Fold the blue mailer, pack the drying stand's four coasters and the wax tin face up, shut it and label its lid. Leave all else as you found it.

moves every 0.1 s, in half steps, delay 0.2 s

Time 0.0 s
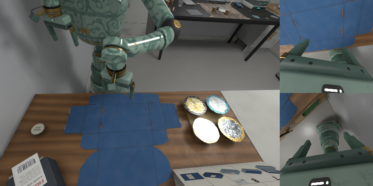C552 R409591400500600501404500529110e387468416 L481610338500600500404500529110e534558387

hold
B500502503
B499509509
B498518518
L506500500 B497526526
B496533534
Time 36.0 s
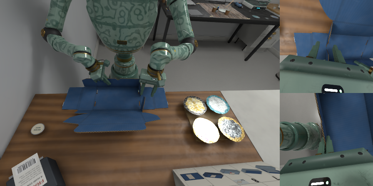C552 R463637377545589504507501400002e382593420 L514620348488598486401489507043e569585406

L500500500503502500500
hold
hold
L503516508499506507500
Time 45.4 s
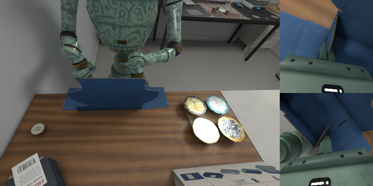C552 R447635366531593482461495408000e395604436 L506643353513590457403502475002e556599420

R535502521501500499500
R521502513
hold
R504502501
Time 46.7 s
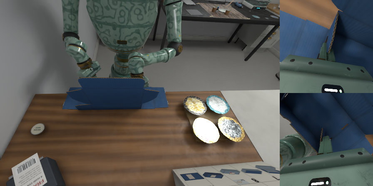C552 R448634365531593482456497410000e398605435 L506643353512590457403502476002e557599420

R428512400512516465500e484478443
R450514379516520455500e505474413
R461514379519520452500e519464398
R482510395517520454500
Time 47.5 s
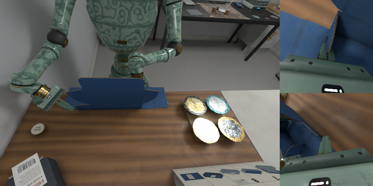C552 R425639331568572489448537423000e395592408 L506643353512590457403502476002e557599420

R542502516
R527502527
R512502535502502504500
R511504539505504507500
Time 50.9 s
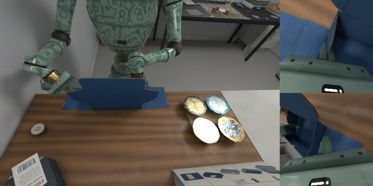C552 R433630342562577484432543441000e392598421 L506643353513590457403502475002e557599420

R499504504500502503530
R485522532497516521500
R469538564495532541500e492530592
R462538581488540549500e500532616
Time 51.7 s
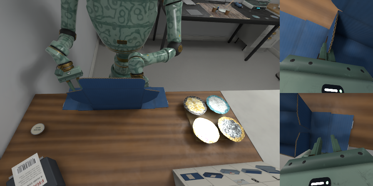C552 R425637359523590462408508462030e391604443 L506643353513590457403502475002e557599420

R457514563449536532500e507474641
R463522544444532520500e505466620
R470528527442526507500
R475534515445520499500
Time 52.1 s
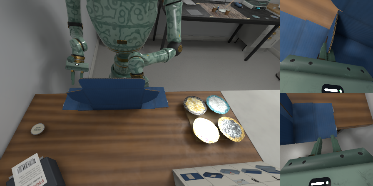C552 R417640372491578438403478487030e394602472 L506643353513590457403502475002e556599420

R482540505454514491500
R489544498463510488500e559504521
R490546493467510486500e551510500
R490538478477508487500e533516481
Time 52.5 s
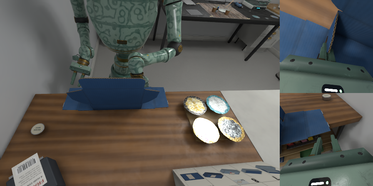C552 R411646376479550416403478511030e401598487 L506643353513590457403502475002e556599420

R489520452e512520460
R487504445
R489498458500500500515
R489470477
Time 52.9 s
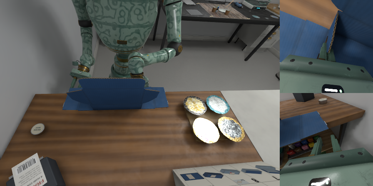C552 R409653371478537410402489519030e408601484 L506643353513590457403502475002e556599420

R484420491499500501513
R494390500501500501500e446482521
R513384504504498501507
R538392502508498500500
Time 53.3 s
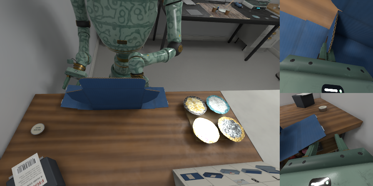C552 R406645366478537410402489519055e405601481 L506643353512590457403502475002e557599420

R558404504511498499500
R581424500518490495500
R600444496523478489500e518522457
R607466492533470484500e525528436
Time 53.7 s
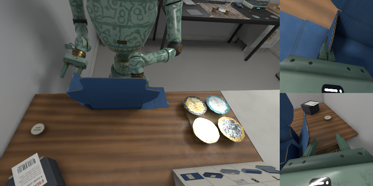C552 R414621367480543412402488517062e399600483 L506643353512590457403501475002e557599420

R600488488541470481500e547532421
R579502466549474482500e568534392
R549508437551478482500
R530506419548486489500
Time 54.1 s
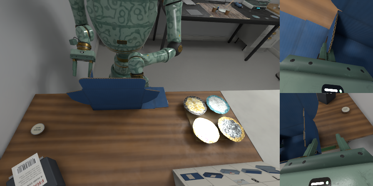C552 R434616366502565424400498496062e406605471 L506643353513590457403502475002e557599420

R524504419540496498500 L500520503
R526504438530502506500e561484391
R528506466519504506500e523486432
R522508485509504505500e501494469
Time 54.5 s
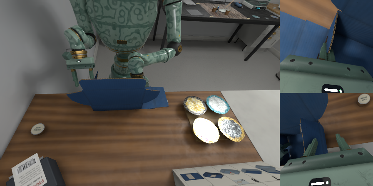C552 R440617351510585448401505489061e422608442 L506643353513590458404502474002e556599420

Re497498489
hold
hold
R510512498501502501500
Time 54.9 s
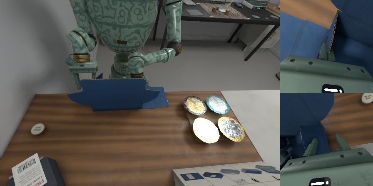C552 R443618348506588453400502490061e425606433 L506643353513590458404502474002e556599420

R518524500504504504500
R520534499506504503500
R514538499506502503496
R511538499
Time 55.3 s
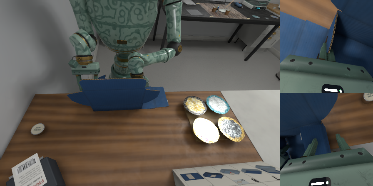C552 R445621348504589454400500492061e426606434 L506643353513590457404502474002e556599420

R508538500501500501494
R504540498
R501544499
R500546500
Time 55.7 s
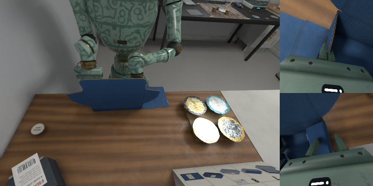C552 R448627348504589455400500492052e425606434 L506643353513589457404502474002e556599420

R496548499501500501494 L500518503501502501515
R489550498499502504500e468504506 L500518503501502501507
R480556498499502507478
R480550495499500507500 L499520501501502501500
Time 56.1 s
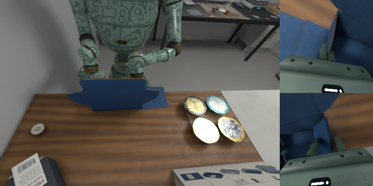C552 R450634348506589455400503491047e422607436 L506643353513589457404502474015e556599420

R477544493502502507490
R475536491502502507490
R474530493503504508490
R474530493505504510490
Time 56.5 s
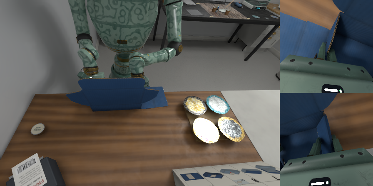C552 R449635348508587452401504491036e417607437 L506643353512590457403501475008e557599420

R477528493503504508490
hold
R477526493
hold
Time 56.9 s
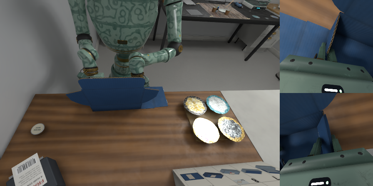C552 R449636348508587452401503490033e417607437 L506643353512590457403501475008e557599420

R477524493503504508490
hold
R480522493502504507490
R480522493502504507490
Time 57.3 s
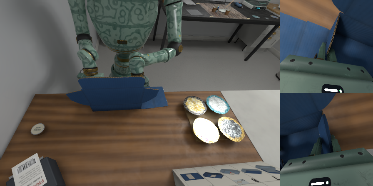C552 R449636348507588453400503491030e417607437 L506643353512590457403501475008e557599420

R481520494502504507490
R481522494500504506497
R484534494
R483548492
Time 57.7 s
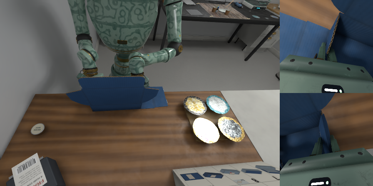C552 R448637348507588453400503491026e417607437 L506643353512590457403501475008e557599420

R481562494
R483566495503502508500
R483554498503502508508
R480548498505502510508
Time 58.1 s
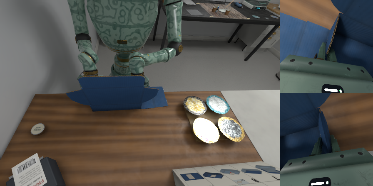C552 R448641347508587451400504491029e415607437 L506643353512590457403501475008e557599420

R497504494500500500500 L498502496
R498502493500500500508
R497502494499500501508
L500504500
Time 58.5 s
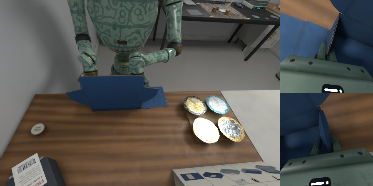C552 R449641347510587452401506490032e415607438 L506643353512590458403501475008e556599420

hold
R499504499499502501490
L500500500
R503502500497500497490 L500492500
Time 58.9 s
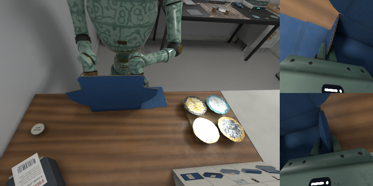C552 R448641347509588453401505490031e415607437 L506643353512590458403501475008e556599420

R503502500497500497490 L500490500
R500502500499500499490
R500504500499500499490
R503502500499500499490 L500500500500500500492
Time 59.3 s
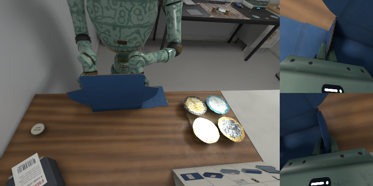C552 R448641347508588452401504491021e415607437 L506642353512590458403501475008e556599420

R503502500499500499490
R503502500497500497525
R506498497499500501500
R508492494499498507500
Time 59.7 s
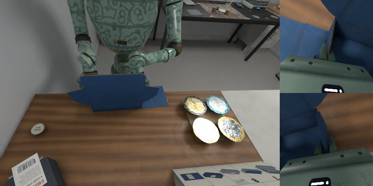C552 R448641347508588453401503490015e415607437 L506642352512590458403501475002e556599420

R505492491498498509500 L497504500
L499508501
L500512503
R499500501500500500483 L502516504500500500500
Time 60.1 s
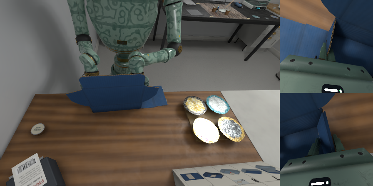C552 R449640346505588452401500489043e417607436 L506642352512590457403501475002e556599420

R493500499 L502518504
R483502498500500500465
R481500497
R493496496 L497516503
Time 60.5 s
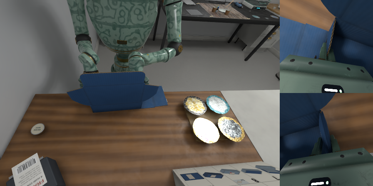C552 R448640346505588452401500489019e416607436 L506642352512588454403500474002e557599421

R493494496
hold
hold
R496496496500504500500
